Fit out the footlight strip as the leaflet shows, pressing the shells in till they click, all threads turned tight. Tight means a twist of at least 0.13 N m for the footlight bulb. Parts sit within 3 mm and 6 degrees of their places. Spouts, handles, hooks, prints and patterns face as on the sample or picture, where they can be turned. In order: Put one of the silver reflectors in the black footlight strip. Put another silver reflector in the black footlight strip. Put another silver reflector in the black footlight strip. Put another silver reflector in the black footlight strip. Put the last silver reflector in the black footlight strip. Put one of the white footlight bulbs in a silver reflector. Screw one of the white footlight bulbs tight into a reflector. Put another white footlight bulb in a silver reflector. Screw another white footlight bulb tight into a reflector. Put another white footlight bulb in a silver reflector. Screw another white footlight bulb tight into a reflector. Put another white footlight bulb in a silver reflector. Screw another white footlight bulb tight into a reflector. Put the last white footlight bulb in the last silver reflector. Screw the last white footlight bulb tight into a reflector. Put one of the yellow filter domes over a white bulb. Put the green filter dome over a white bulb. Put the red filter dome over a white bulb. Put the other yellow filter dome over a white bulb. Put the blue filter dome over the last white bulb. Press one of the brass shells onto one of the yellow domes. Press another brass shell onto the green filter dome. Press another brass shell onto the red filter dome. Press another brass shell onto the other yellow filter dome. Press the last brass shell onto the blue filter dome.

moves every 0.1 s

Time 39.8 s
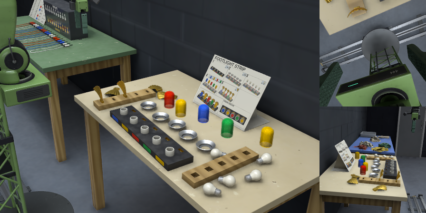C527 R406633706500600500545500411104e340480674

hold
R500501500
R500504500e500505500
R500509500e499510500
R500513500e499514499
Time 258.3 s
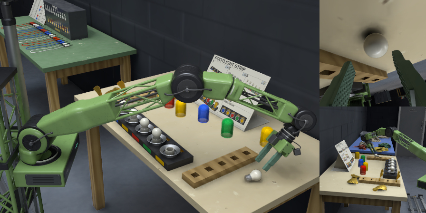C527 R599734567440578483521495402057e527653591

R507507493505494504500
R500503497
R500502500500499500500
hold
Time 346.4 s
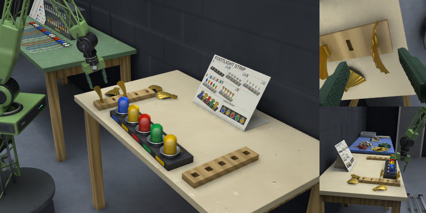C527 R418716729516598508416518450075e345556722

hold
hold
R500500500500500500460
R500499500500500500460
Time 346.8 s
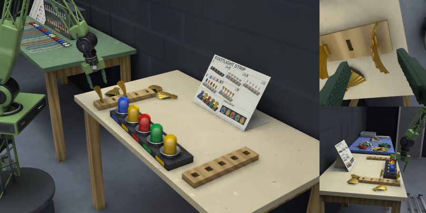C527 R418715729516598508416518449066e345556722

R500500500500501500460
R500500500500501500465
hold
hold
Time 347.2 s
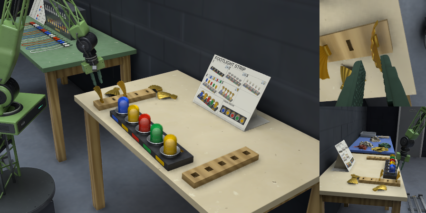C527 R418715729516598508415518450024e345556722

R500502500
R502511501501500500500
R503519502
R503519501
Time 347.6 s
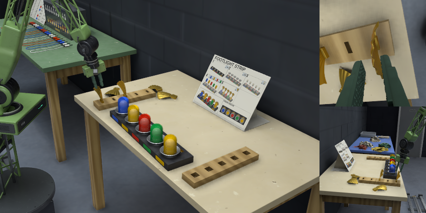C527 R419720729516598509415518450024e350558722

R502513501
R501507500
hold
R500500500
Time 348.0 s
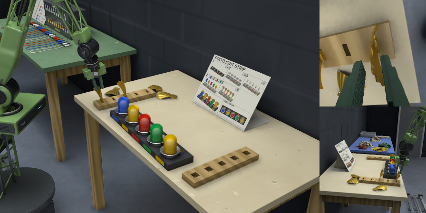C527 R419724729516598509415518450024e354559722

hold
hold
hold
R500500500500500500475
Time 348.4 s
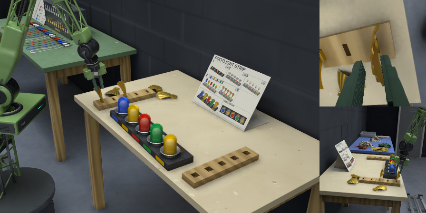C527 R419724729516598509415518450024e355559722

hold
hold
hold
hold
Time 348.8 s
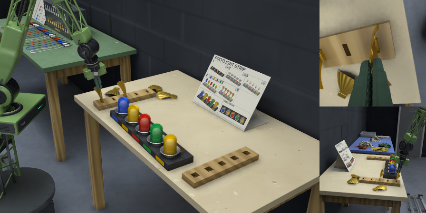C527 R419724729516598509415519450003e355559722

hold
hold
hold
hold
hold
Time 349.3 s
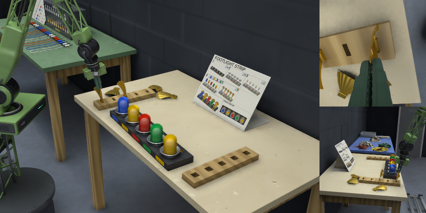C527 R419724729516598509415518450003e355559722

R500487500
R500473500
R500458499
R504449496
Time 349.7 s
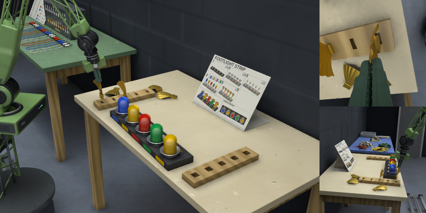C527 R420710729516598509415518450003e344556722

R512444486501500500500
R522448475
R531461464501500499500
R537473457501500499500
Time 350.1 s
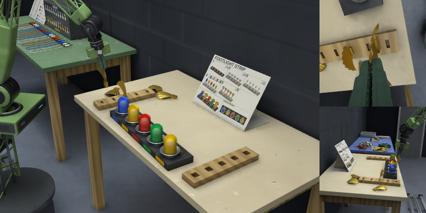C527 R430690716516598511415520450003e332552718

R542486452501500500500
R544494450501499500500
R544499450
R543501450500500499500
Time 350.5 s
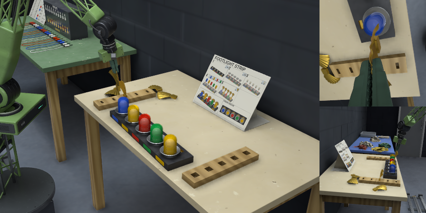C527 R449687694516598513416520450003e345557709

R543501450500500499500
R544501449
R544502449
R543502450
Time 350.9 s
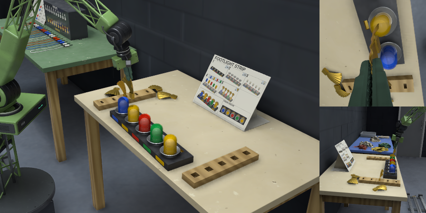C527 R465688674516598513416520450003e362564697

R543501450
R544501450499499500500
R544502449
R544502450
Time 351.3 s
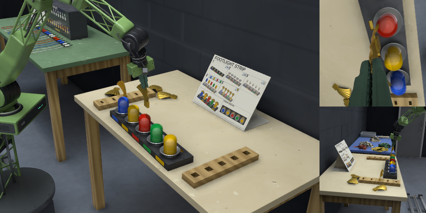C527 R484688652515598513416520449003e378576684

R543501450499501500500
R543501450
R544504450498500500500
R544508450498500500500
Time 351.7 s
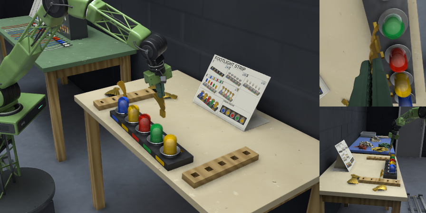C527 R505689626514598511416518449003e394591670

R542516452498501500500
R538526455
R532540464499501500500
R524549474
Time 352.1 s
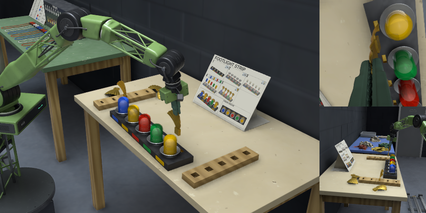C527 R520703608513599509415516450003e410613657

R513544486499500500500
R505532496
R501516501
hold
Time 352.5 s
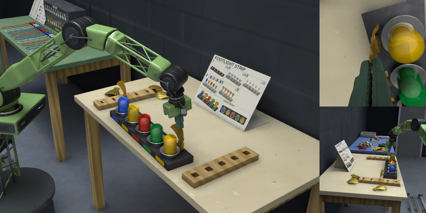C527 R522715606513599508415516449003e415621653

hold
hold
hold
R501503500499499499500
R501506500498498498500
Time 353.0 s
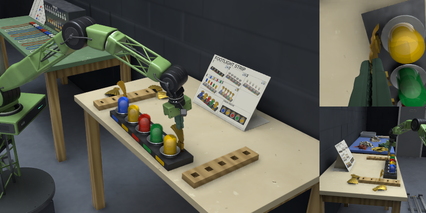C527 R522715606514599508416516449003e415621654

R501508500498499499500
R500508500
R500509500
R500508500
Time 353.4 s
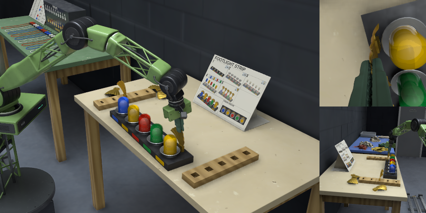C527 R522719606515599506416516448003e416621654

R500504500
hold
hold
hold
R500505500
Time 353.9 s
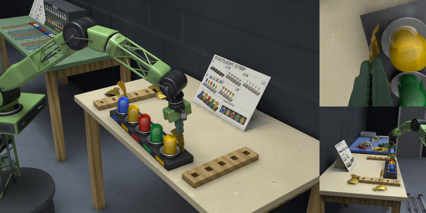C527 R522720606515599507416516448003e416622654

R501509500
R501513500
R502517501
R502520501
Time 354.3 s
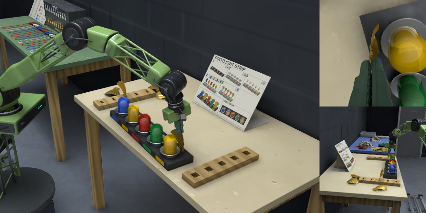C527 R522721605515599507416517448003e416622653

R502523501
hold
hold
hold
R502515502
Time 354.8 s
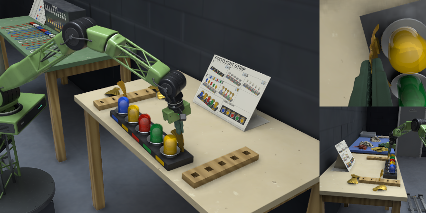C527 R522721605516598507416517448003e416622653

R501508501
R501503501
R501498501
hold
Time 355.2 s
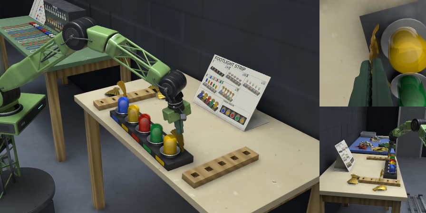C527 R522721605515599506416516448003e416622654

hold
R501498501500500501516
hold
hold
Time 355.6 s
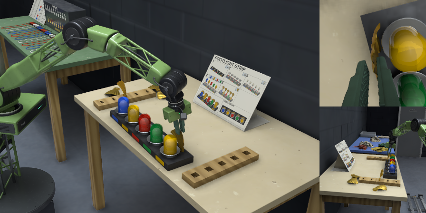C527 R522720606515599506416516448020e416622654

hold
hold
hold
R498490500
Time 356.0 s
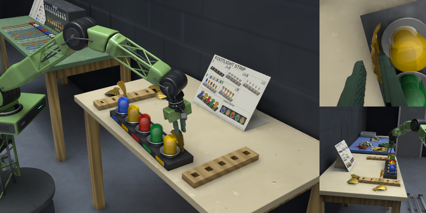C527 R522720606515599506416516448022e416622654

R496481500
R491481508500500499503
R487489519
R480492536
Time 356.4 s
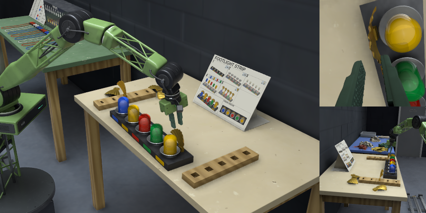C527 R518713612515599506416517448025e412615657

R474496548501500500500
R471497555
R470499555
R470500556
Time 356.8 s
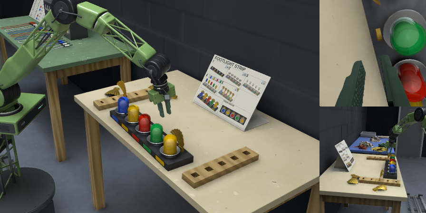C527 R505712635516598507416517448025e403598671

R470500556501500501500
R470500557
R470501556501500500500
R470500556501500500500
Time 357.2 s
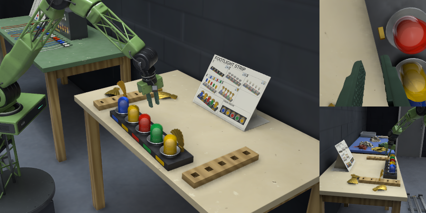C527 R492712660516598508416518448025e393586685

R470500555
R471500556
R471501556501500501500
R470500556
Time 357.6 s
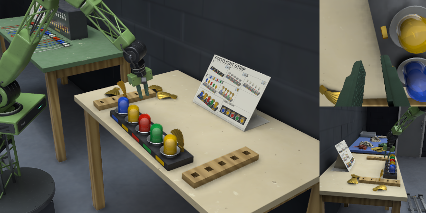C527 R480713685516598508416518448025e385577698

R470500556502500500500
R471500556
R471501555
R470501556
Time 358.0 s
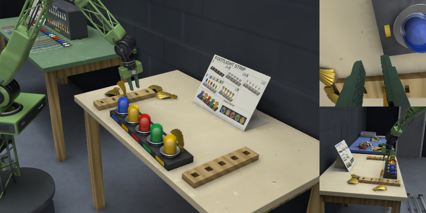C527 R467713710516598509416519449025e376570711

R470500556
R471501556
R471502555
R473502552
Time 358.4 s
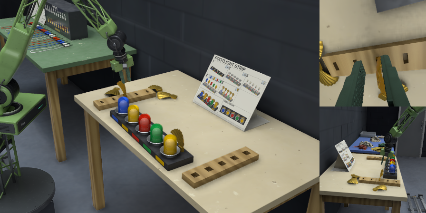C527 R454714735516598509416519449025e368565723

R476503546501500500500
R484506531
R492506517
R498504506
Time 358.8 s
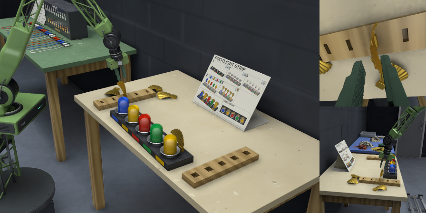C527 R448716747516598510416519449025e365564731

hold
hold
R503510502500501501500
R505519504
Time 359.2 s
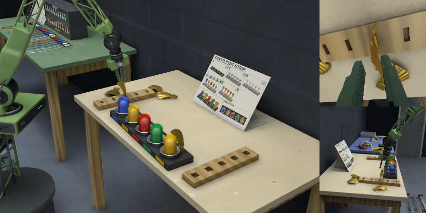C527 R449719747516598510416518450025e367565731

R506520503500501501500
R502513501
R501507500
hold
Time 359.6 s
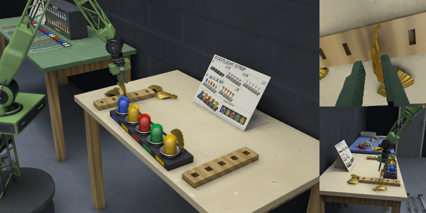C527 R450724748515598510415518450025e373568732

hold
hold
R500500500499500500475
hold
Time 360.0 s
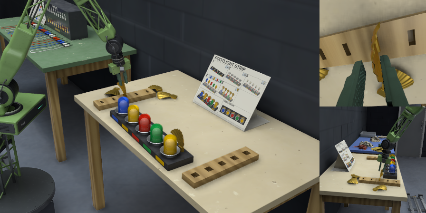C527 R450724748515598509415518450023e373568732

R500500500500500500500
R500500500
hold
hold
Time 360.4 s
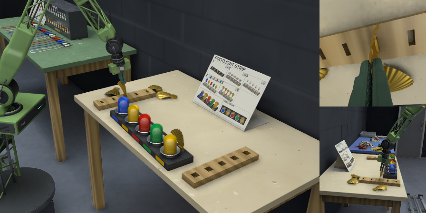C527 R450724748515598509415518450003e373568732

hold
hold
hold
hold
R500489500
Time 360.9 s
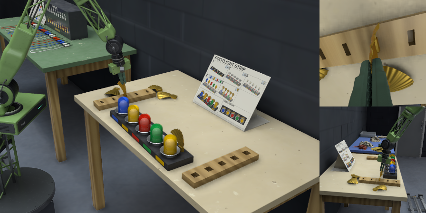C527 R450723748515598509415517450003e373568732

R500477500
R500471500
R502473498
R507480487
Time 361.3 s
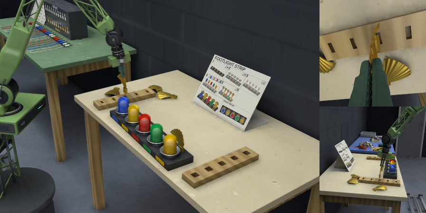C527 R451712747515598509415518450003e365564731

R513488474
R521493461
R525495451500500501500
R527496445
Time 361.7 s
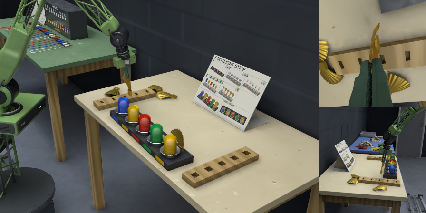C527 R460709728514599510415517450003e367565723

R528498445
R528498445
R528498445
R528499445
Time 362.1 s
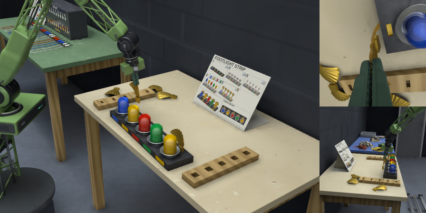C527 R472708704514599510415517450003e375570711

R528499445
R528499445499500500500
R528498445
R528498445
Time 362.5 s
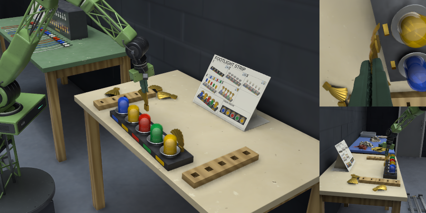C527 R484707679514599509415516450003e384576698

R528499445
R528499445
R528499445
R527500445499500500500
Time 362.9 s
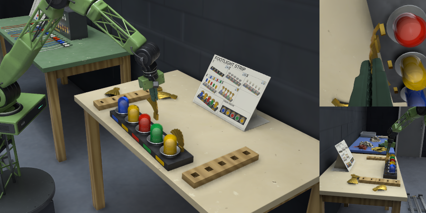C527 R496707655513599509415516450003e393585685

R528502446
R527507448
R524511452
R517515466
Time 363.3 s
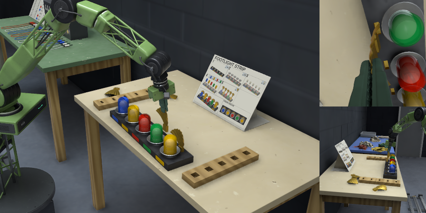C527 R507711633513599509415516450003e402597672

R509517483
R504511494
hold
hold
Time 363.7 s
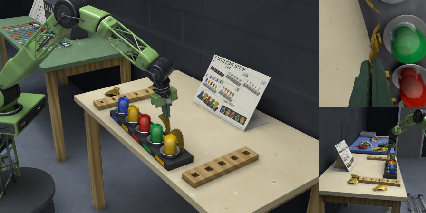C527 R508715630514599508415516450003e405602668

hold
hold
hold
R498503500500497500500
R498506500500495499500
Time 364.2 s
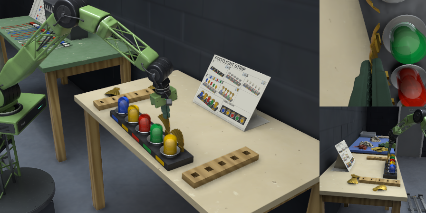C527 R508716630513599509417516447003e405602668

R499509499
R499509500500499500500
R500509500
R500508500
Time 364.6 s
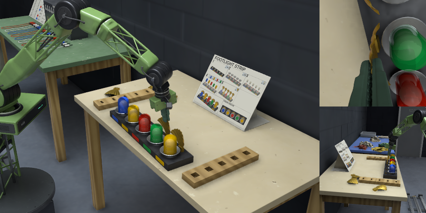C527 R508719630514599509418516446003e406603667

hold
hold
hold
R500501501
hold
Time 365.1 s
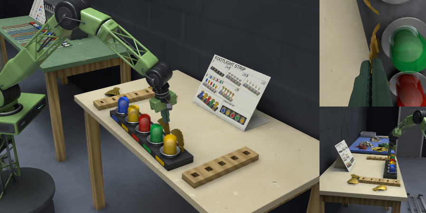C527 R508720630514599509418517446003e407603667

R500504501
R500509500
R501512501
R501517501
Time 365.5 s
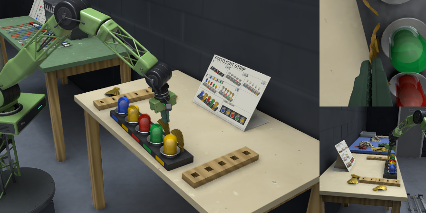C527 R508721630515599509418517446003e407604667

R501520502
R502522502
R502523502
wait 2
R501515502
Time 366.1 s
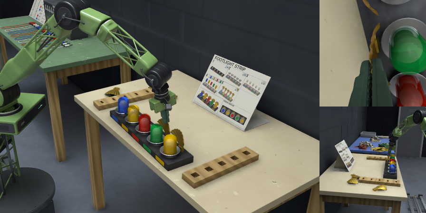C527 R508721630515598509418517446002e407604667

R501507501
R500502501
R500498501
R500497501
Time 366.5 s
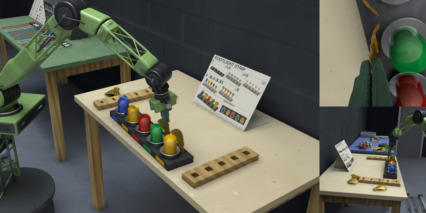C527 R508721630514599509418517446003e406603667

hold
hold
R500497501500500501516
hold
hold
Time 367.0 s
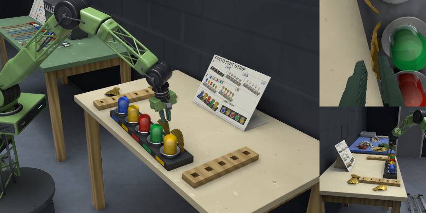C527 R508720630514599509418516446022e406603667

hold
hold
hold
R498485499
R497469498
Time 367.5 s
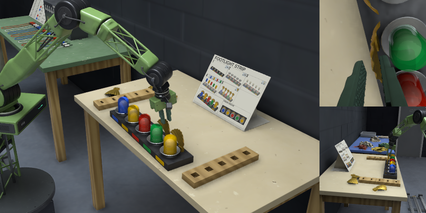C527 R508719630513599509417516446022e406602668

R497463499
R500470500
R501482500
hold
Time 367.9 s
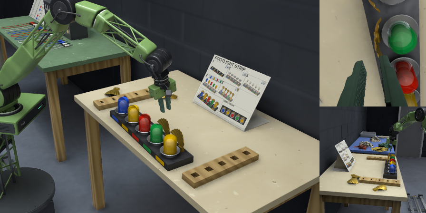C527 R507704629514599509417516446022e402598669

hold
hold
hold
R500500500 B494506506
